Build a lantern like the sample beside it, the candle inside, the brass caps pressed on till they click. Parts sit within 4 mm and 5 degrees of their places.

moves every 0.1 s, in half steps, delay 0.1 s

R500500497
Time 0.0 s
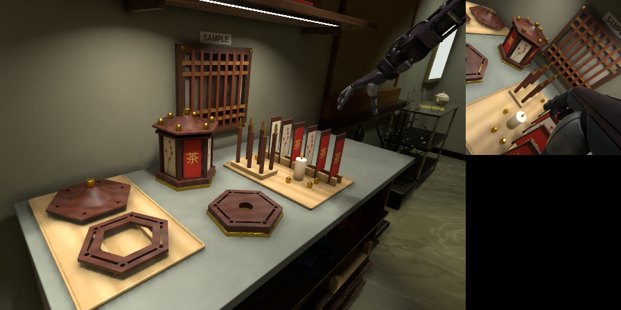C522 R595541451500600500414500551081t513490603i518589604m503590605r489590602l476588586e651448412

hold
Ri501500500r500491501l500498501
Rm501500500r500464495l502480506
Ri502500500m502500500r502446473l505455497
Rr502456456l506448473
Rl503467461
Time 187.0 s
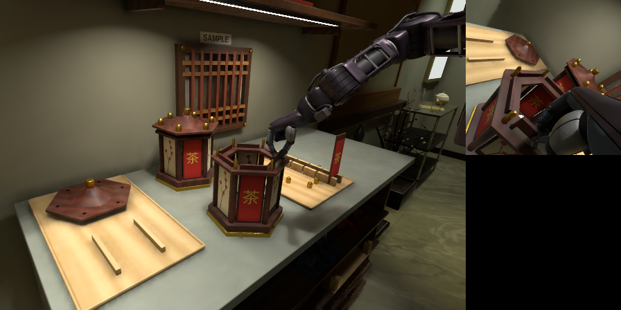C522 R532562404498600504410497544000t512532605i519545605m507544605r491536547l482535543e607491424

hold
hold
hold
R496500498
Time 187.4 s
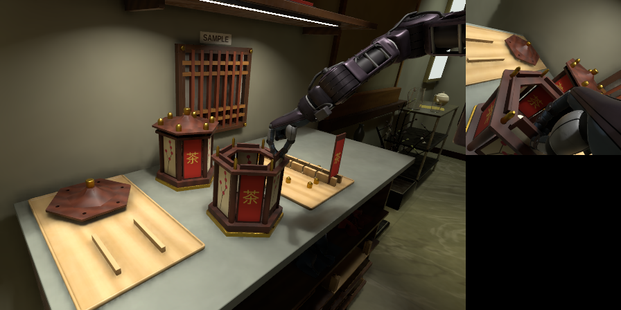C522 R532561404498600504410497544000t512532605i519545605m507544605r491536547l482535543e607491424

hold
R497500496500498500500t503515495
R499502496
R498504498
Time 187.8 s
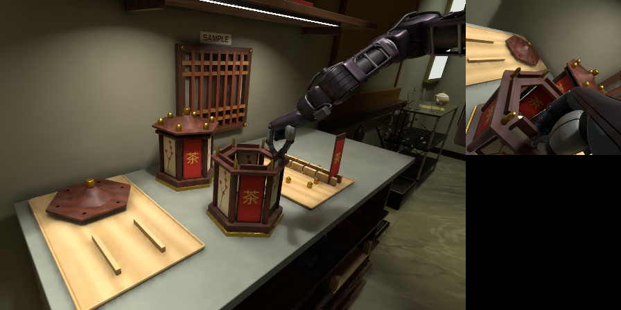C522 R531561404498600504410497543000t513532605i520545605m507544605r491536547l482535543e607491424

R500508498
R498510498
R498510498
R499500496
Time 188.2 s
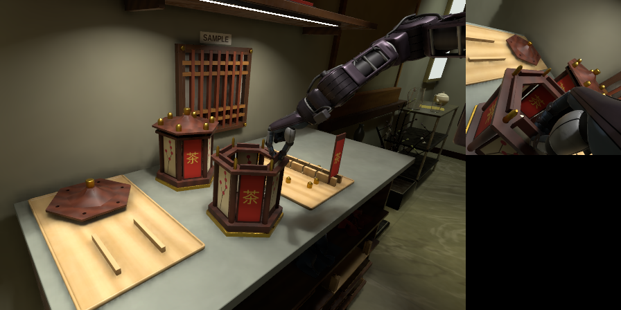C522 R531563404498600504410496543000t513532605i520545605m507544605r491536547l482535543e607492424

R501498496
hold
hold
hold
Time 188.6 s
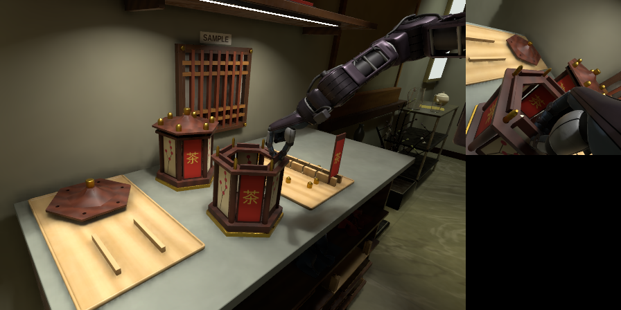C522 R531563404498600504410497543000t513532605i520545605m507544605r491536547l482535543e607492424

hold
R498492498
R498488498
R499490496
R499496496
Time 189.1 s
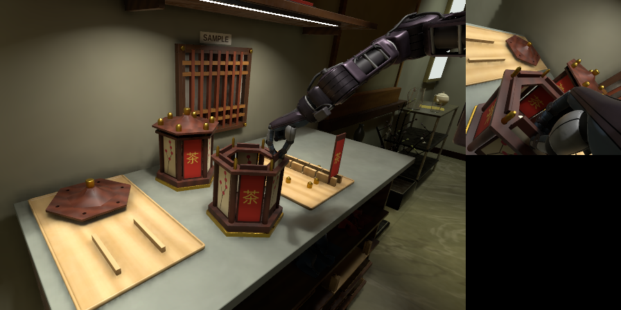C522 R531561404498600504410497543000t513532605i520545605m507544605r491536547l482535543e607491424

hold
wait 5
R496500498
R496500498500498498500i499496499m498491496
hold
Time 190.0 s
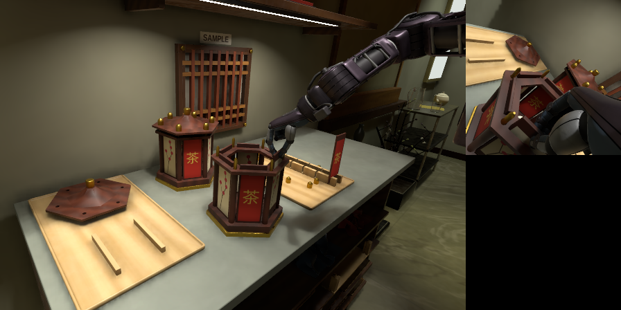C522 R531561404498600504410497543000t513532605i520545605m507544605r491536547l482535543e607491424

R499502496
R499504496
R500508498
R500510498
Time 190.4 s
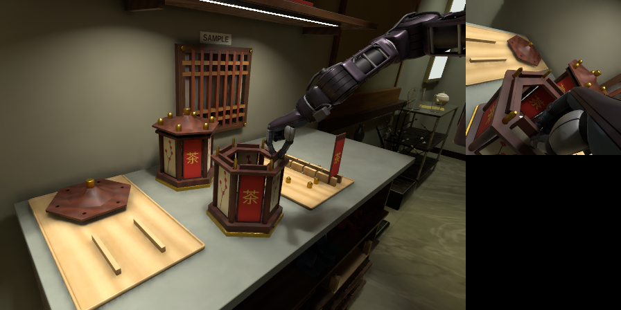C522 R531562404499600504409497542000t513532605i519546605m506544606r491536547l482535543e606491424

R498510498
R498498498
R500498498
hold
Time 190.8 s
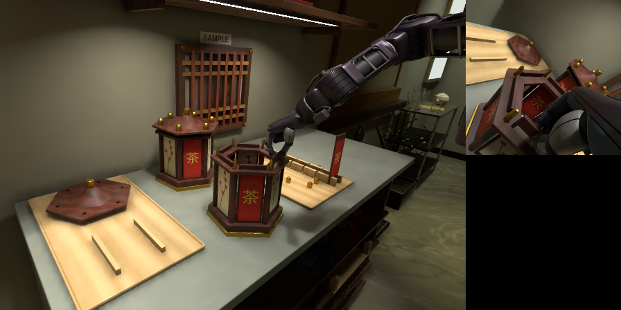C522 R531563404499600504409497542000t513532605i519546605m506544606r491536547l482535543e606492424

hold
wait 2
R498494498
R498490498
hold
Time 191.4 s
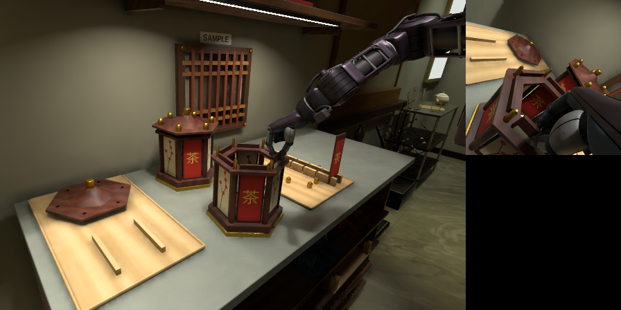C522 R531562404499600503409497542000t513532605i519546605m506545606r491536547l482535543e607492424

hold
hold
R499498496502498502500
R501498496503496504500
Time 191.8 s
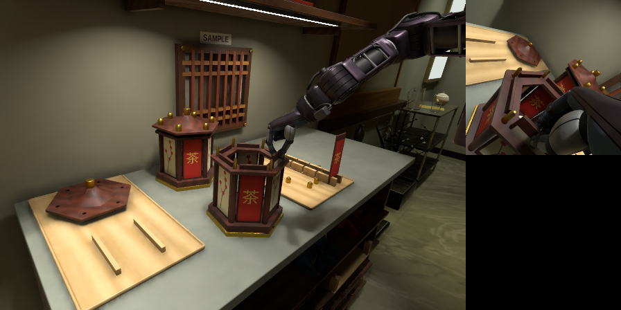C522 R531562404499600504409497542000t513532605i519546605m506545606r491536547l482535543e607491424

R501500496503496504500
hold
R501504496500498500500
R499506496
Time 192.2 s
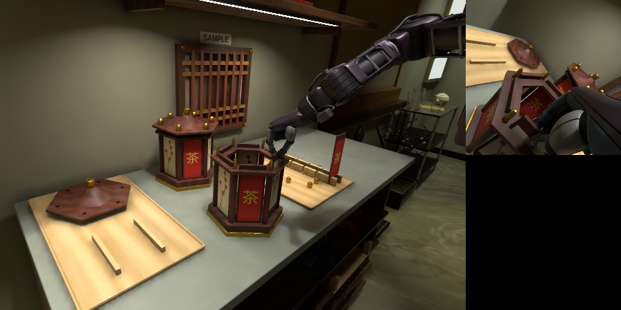C522 R531561404496600505408494540000t513532605i519546605m506544606r491536547l482535543e608492425

R498508498
R498510498
R500510498
R499498496
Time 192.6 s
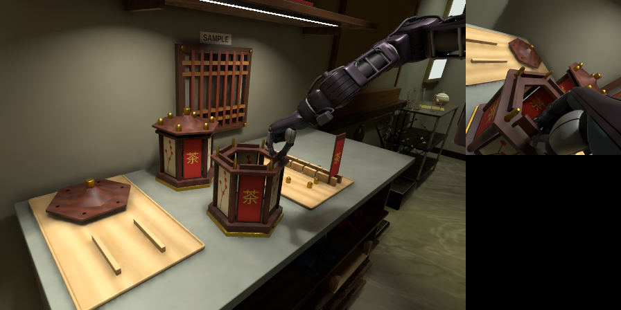C522 R531563404496600505408494539000t513532605i519546605m505544606r491536547l482535543e608493425

hold
Rt501514495i499494498m499491495
hold
hold
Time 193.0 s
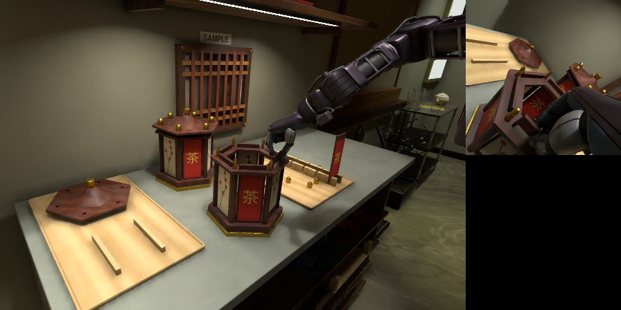C522 R531563404496600505408495539000t513532605i519546605m505544606r491536547l482535543e608493424

hold
hold
R500494498
R500488498
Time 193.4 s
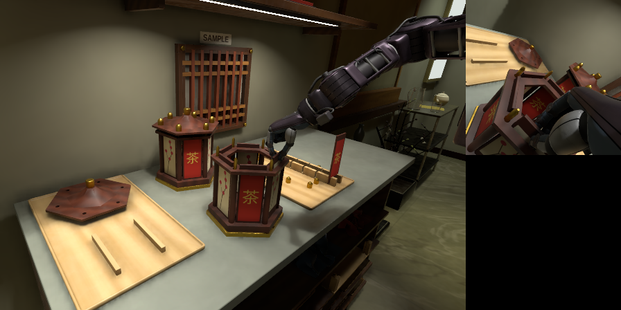C522 R531563404496600505408495539000t513532605i520546605m505544606r491536547l482535543e608493424

hold
hold
hold
Rt500514494i499495498
R499498496504500501500
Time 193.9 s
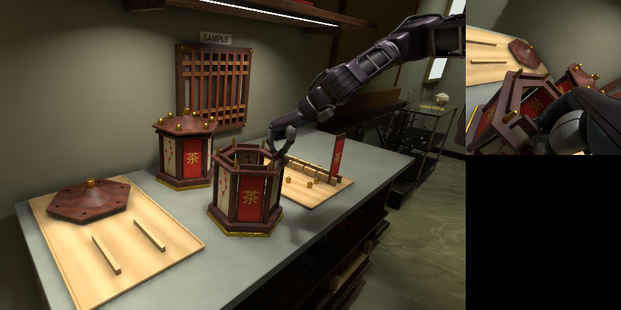C522 R531561404496600505408495539000t513532605i520546605m505544606r491536547l482535543e608492425

hold
R499502496
R498504498
R498506498
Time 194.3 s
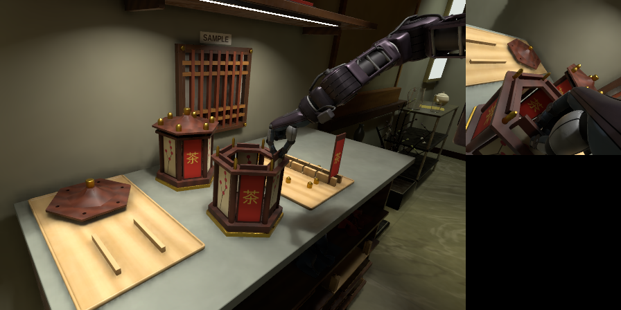C522 R531561404496600507408494539000t513532604i520546605m505544605r491536547l482535543e608492425

R498508498
R499510496
R499510496
R498510498
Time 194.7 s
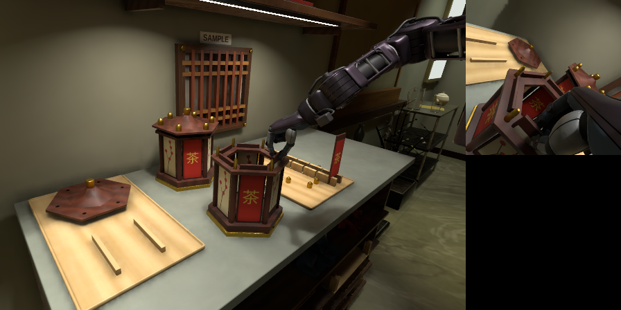C522 R531563404496600507408494539000t513532604i519546605m505544605r491536547l482535543e608494424

R500510498
R500510498
R498508498
hold
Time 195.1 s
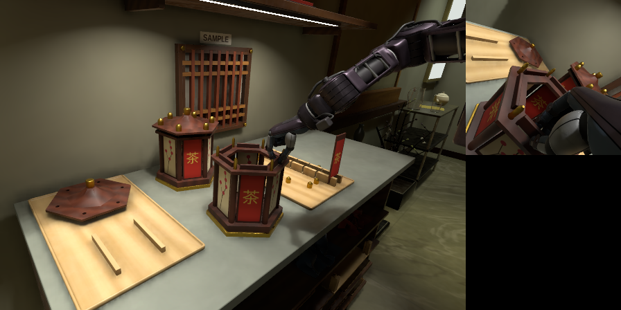C522 R531566404496600507408494539000t513532604i519546605m505544605r491536547l482535543e608496424

R498500498
hold
hold
hold
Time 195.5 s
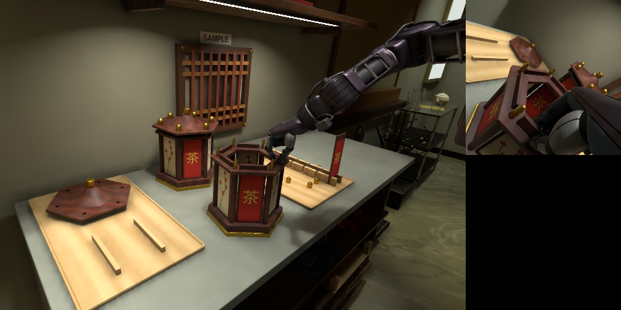C522 R531566404496600507408494539000t513532604i520546605m505544605r491536547l482535543e608496424

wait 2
Rt500509497i500497499m499495497
Rt500501500i500499500m500499500
Rt500498500i500502500m500502500
Rt500496500i500504500m500504500
Rt500494500i500506500m500508500r500499501l500500501
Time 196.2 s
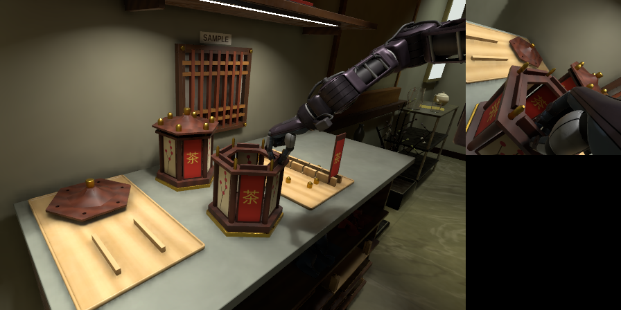C522 R531566404496600507408494539004t513531605i520547605m505546606r491536547l482535543e608496424

Rt500493500m500507500r500498503l500499503
Rr500499505
Rt500494500l501498504
R501494496r500500502l501499503
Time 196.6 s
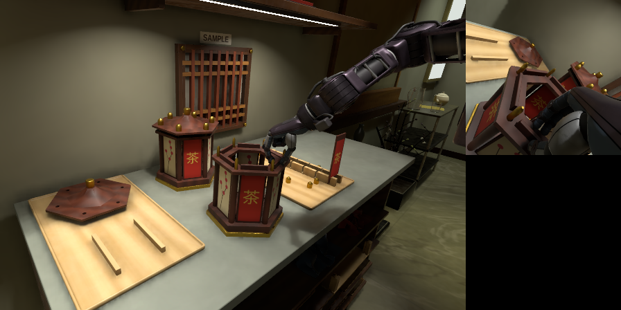C522 R531566404496600507408494539015t512526604i520552606m505553606r491534551l481534546e608496424

R501482496r500500502l500500502
R498470498t500501501m500499500l500500501
R500460498t500503501r500500502l500500501
R505458507500500498500t500499500i500504500m500504500
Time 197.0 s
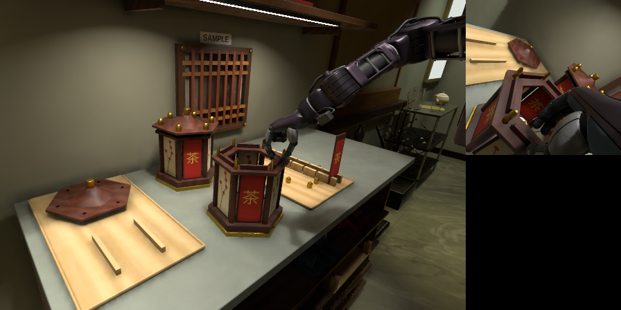C522 R531561404496600507408494539018t512523605i520552606m505553606r491534553l482533548e608494425

R519460525500504498500t500499500r500500502l501500501
R535468543498508500500e548468506
R553476561498510500500t500499500e572470507
R565484571498512498500l500500501e584476505
